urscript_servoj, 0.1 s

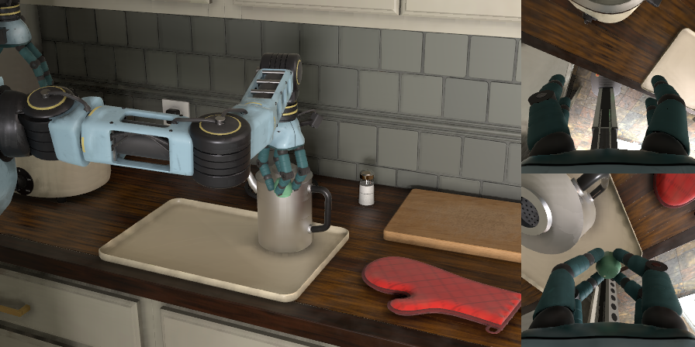R joints 109 109 -100 98 -95 99 -48, 303 -592 183, 0 0 -100, -80 -60 0, 11, tips 19 -13 130, 19 14 130, -19 13 130, -19 -13 130. L joints 113 0 -94 55 -68 100 -34, 514 -24 335, 0 0 -100, 0 -100 0, 112, tips 19 66 131, 19 -66 131, -19 -66 131, -19 66 131. Torso joints 814. Camera -1110 -629 773, 93 5 -37, 4 -100 -3
servoj([1.9104, 1.9090, -1.7501, 1.7127, -1.6615, 1.7253, -0.8339]) # right
rq_move(231) # right
set_thumb([0.019, -0.013, 0.130]) # right
set_index([0.019, 0.014, 0.130]) # right
set_middle([-0.019, 0.013, 0.130]) # right
set_ring([-0.019, -0.013, 0.130]) # right
servoj([1.9805, 0.0076, -1.6476, 0.9618, -1.1915, 1.7439, -0.5991]) # left
rq_move(0) # left
set_thumb([0.019, 0.066, 0.131]) # left
set_index([0.019, -0.066, 0.131]) # left
set_middle([-0.019, -0.066, 0.131]) # left
set_ring([-0.019, 0.066, 0.131]) # left
set_torso([0.814])

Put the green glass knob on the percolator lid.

servoj([1.9404, 1.6947, -1.7148, 1.5281, -1.6256, 1.7922, -1.3380]) # right
rq_move(254) # right
set_thumb([0.018, -0.005, 0.127]) # right
set_index([0.019, 0.003, 0.126]) # right
set_middle([-0.019, 0.002, 0.126]) # right
set_ring([-0.019, -0.002, 0.126]) # right
servoj([1.9794, 0.0073, -1.6480, 0.9606, -1.1915, 1.7438, -0.5998]) # left
